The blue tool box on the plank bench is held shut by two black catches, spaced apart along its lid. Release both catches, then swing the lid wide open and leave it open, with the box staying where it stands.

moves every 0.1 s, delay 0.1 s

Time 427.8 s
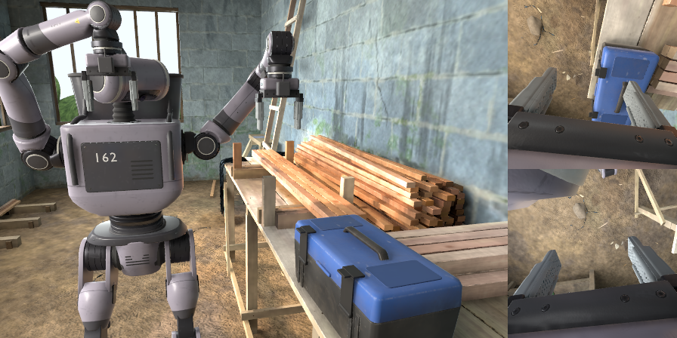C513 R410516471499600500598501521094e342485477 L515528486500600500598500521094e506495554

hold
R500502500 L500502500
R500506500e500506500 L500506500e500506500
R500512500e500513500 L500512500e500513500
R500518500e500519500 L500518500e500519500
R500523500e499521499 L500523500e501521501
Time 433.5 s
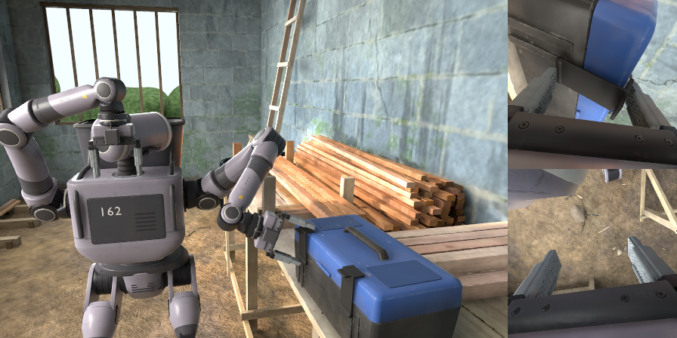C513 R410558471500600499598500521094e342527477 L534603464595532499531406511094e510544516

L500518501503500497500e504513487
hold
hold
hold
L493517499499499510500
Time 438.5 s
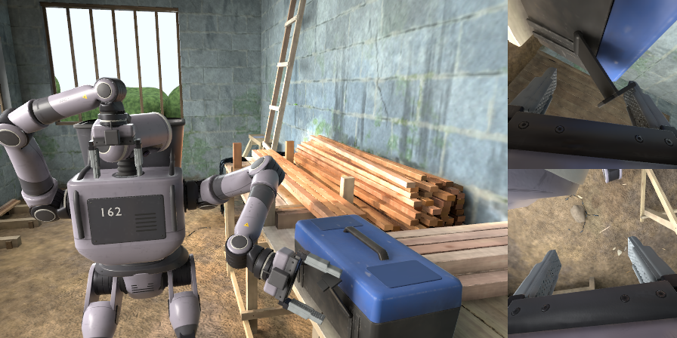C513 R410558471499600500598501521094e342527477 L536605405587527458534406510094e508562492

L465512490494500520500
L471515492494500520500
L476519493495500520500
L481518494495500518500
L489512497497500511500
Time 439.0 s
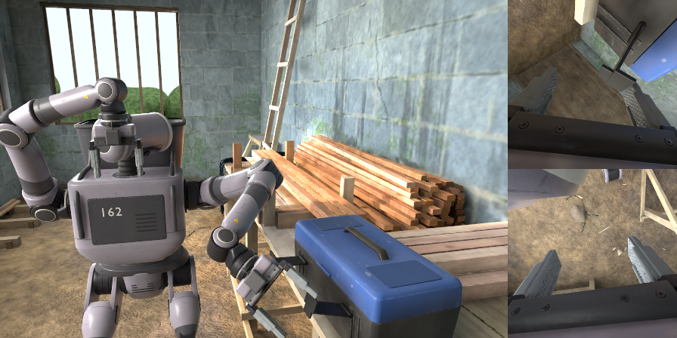C513 R410558471499600500598501521094e343527477 L520612400573551454564425518094e506564490

hold
L499500500500500501500
L500500500
hold
L501499501501500499460e502503501
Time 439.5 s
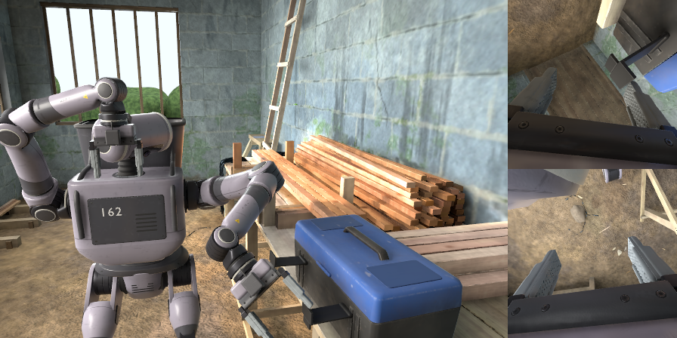C513 R410558470499600500598501521094e342527477 L517615399567557453571433520094e507565490

L500495510505500494460
L500490519510501489460
L500487524513501486500
L501487524514500486500
L503489524514500486462
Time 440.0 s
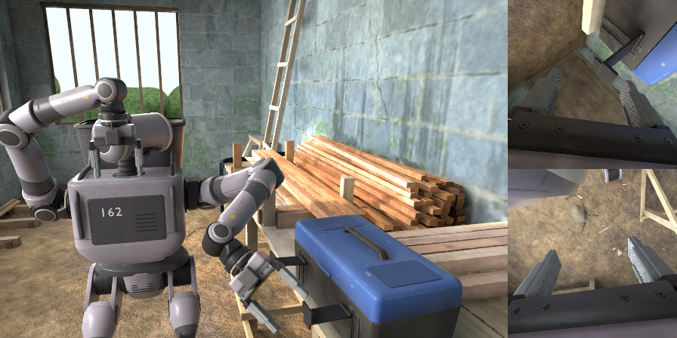C513 R410558471499600500598501521094e343527477 L518612406574553458562422511068e507562492

L505490523513500487500
L508493522513500487500e500495504
L510496521514500487500e501497503
L512498521515500487500
L513498520514500487500
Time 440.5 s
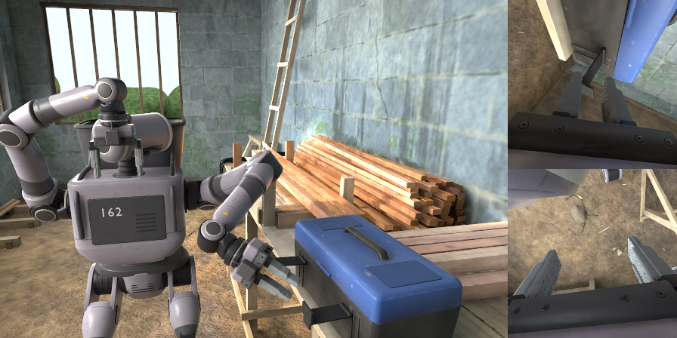C513 R410558470499600500598501521094e343527477 L521607418586542470540409489030e506558494

L514499520514500487500e506504504
L514499520514500487500e508506505
L514500519514500488500e505502504
L513499518513500488500e502498503
L508499511508500493500
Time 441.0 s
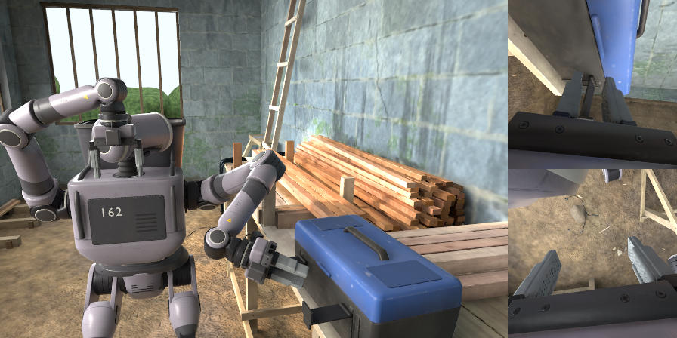C513 R410558470499600500598501521094e342527477 L528606429594527479518408465030e508558496

L503500504503500497500
hold
hold
L516501497
L530501495
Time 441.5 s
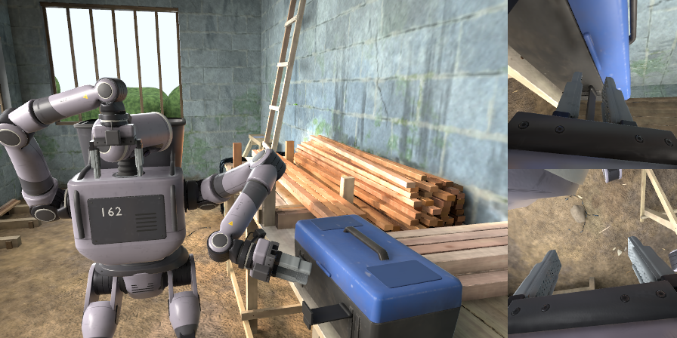C513 R410558470499600500598501521094e342527477 L530606432596521480512410458030e509557497

L527501498
L514499501
L504495501500500500500
L502490500
L502480500
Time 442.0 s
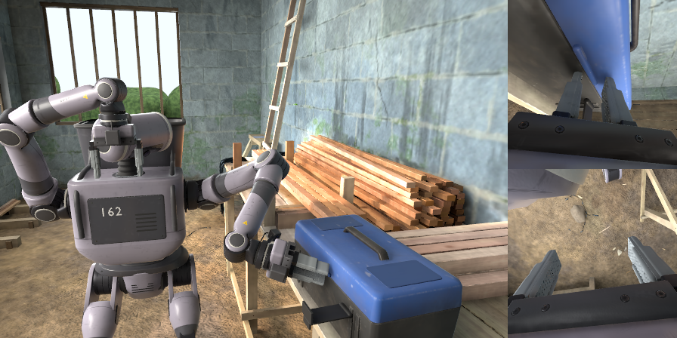C513 R410558470499600500598501521094e342527477 L540605431596522481512410458030e512558500

L504468501499500499500
L508457503494499497500
L512451504489497496500
L517451506486497495500
L521452507485497494500
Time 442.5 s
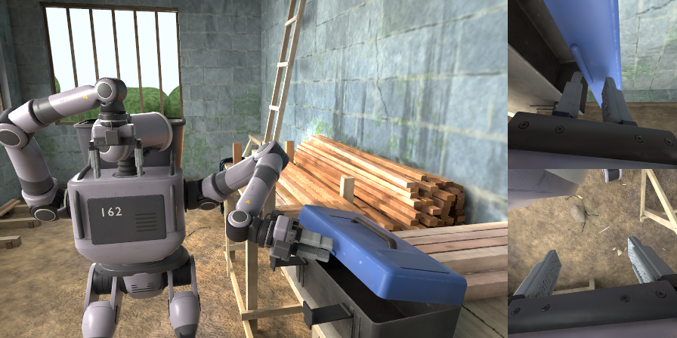C513 R410558470499600500598501521094e342527477 L543588432596518481510407465030e512552506

L526456509485497494500
L530458510485497494500
L533463511486497495500
L535469512487497496500
L530481510491498497500
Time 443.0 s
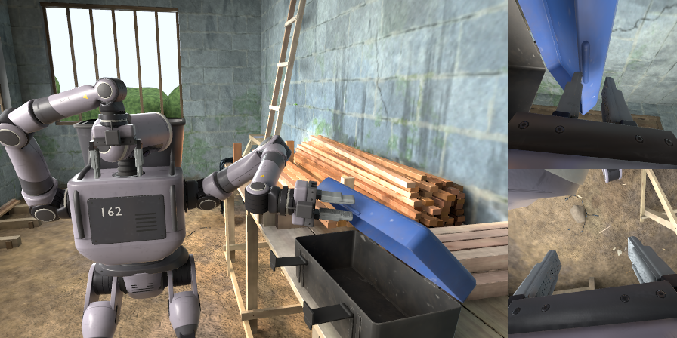C513 R410558471499600500598501521094e342527477 L556565436598503483502400492030e515550516

L524492507
L519498505
L514498504
L508499502
hold
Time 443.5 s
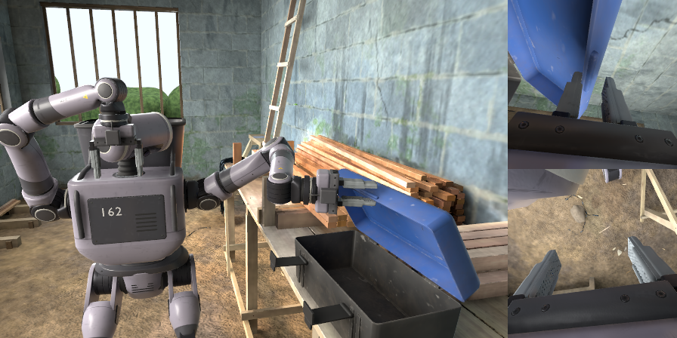C513 R410558470499600500598501521094e342527477 L568559440599500484500400500030e518552521

hold
L499500500
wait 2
L501501500500500500479
L502503501
L504503501
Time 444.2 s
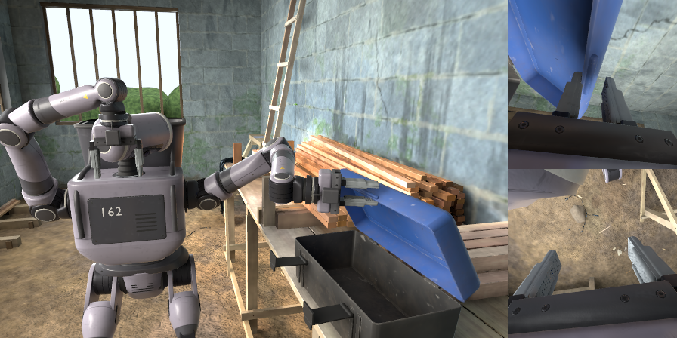C513 R410558470499600500598501521094e342527477 L569559440599500484500400500030e518552521

L507500502e503505502
L512491503
L519488506
L530487509
L538488511501500501500
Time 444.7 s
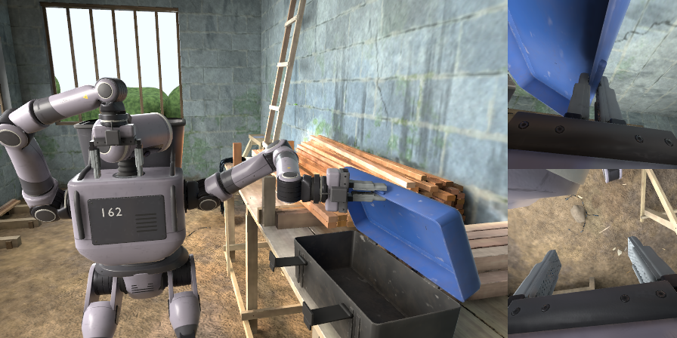C513 R410558470499600500598501521094e343527477 L575558442599500485500400501013e520554523

L543492513500500503500
L544497513499500505500
L542501513498500509500
L538504512498500511500
L531506510498500510500
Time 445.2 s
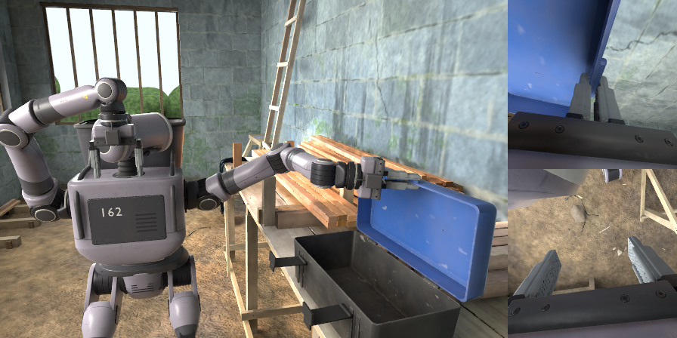C513 R410558471499600500598501521094e342527477 L597554448599507484508400503012e522557526

L523505508498500508500
L512503505
hold
hold
hold
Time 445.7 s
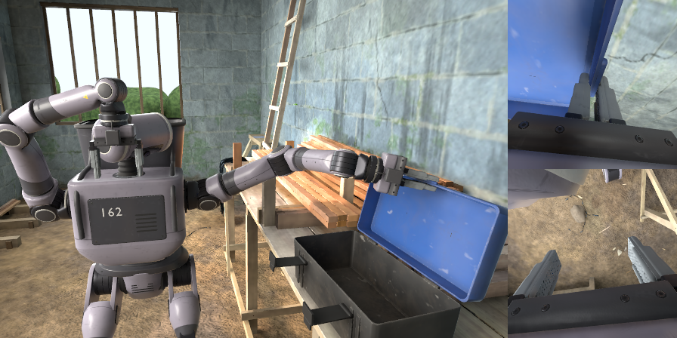C513 R410558470499600500598501521094e342527477 L607557451597519483520402507013e523559524

L501499501501499500540
L502500502501499500540
L501500501501500500540
L499499501501500500540
L490498502501500499540
L479497501500500500540
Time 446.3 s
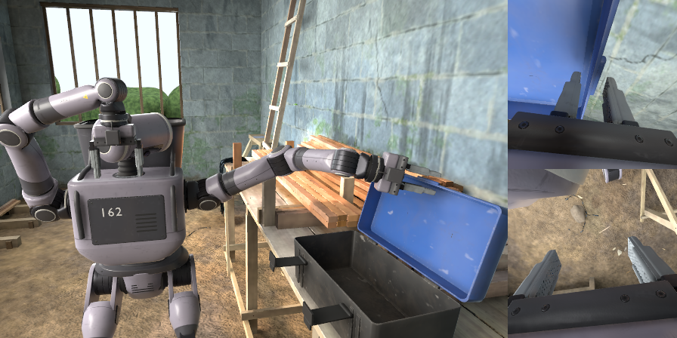C513 R410558471499600500598501521094e343527477 L608556452597520484521403507048e522559524

L465493502500500501537
L454489502500500502500
L450487501499500505500
L450486500497500508500
L452485499497499510500
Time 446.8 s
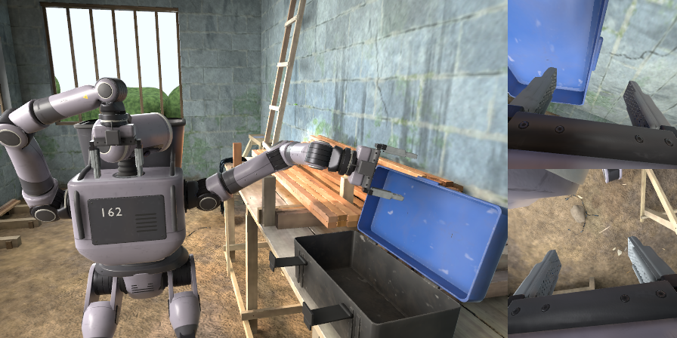C513 R410558471499600500598501521094e343527477 L589552453596523483524403507094e522555531

L456486499497499511500
L471491499
L490497500499500503500
hold
hold
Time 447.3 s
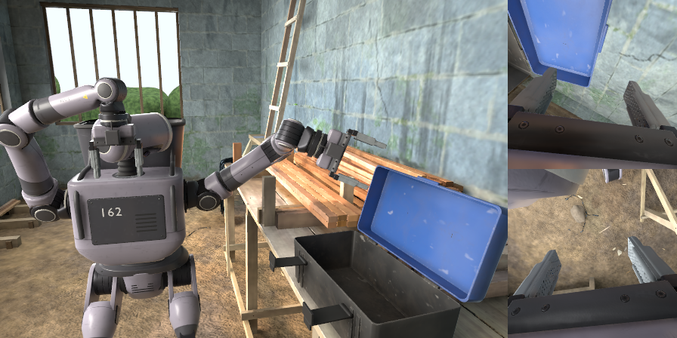C513 R410558471499600500598501521094e343527477 L571547453592535483537408511094e518549531

hold
hold
hold
hold
hold
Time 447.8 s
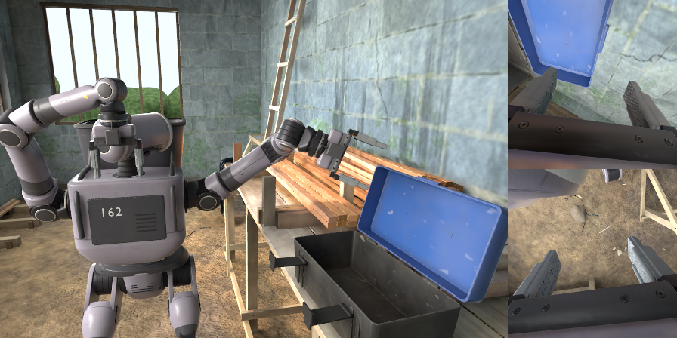C513 R410558470499600500598501521094e342527477 L571547453592535483537408511094e518549531

hold
hold
hold
hold
hold
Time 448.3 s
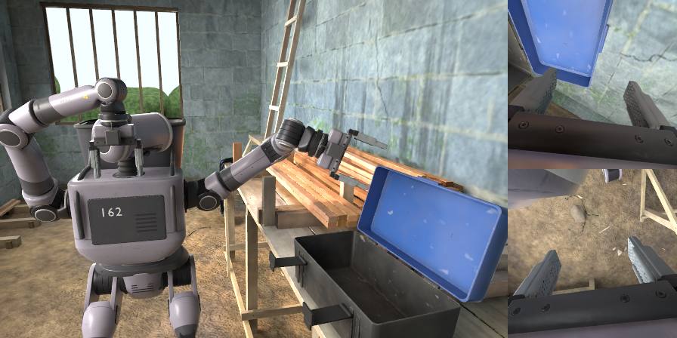C513 R410558470499600500598501521094e342527477 L571547453592535483537408511094e518549531

done
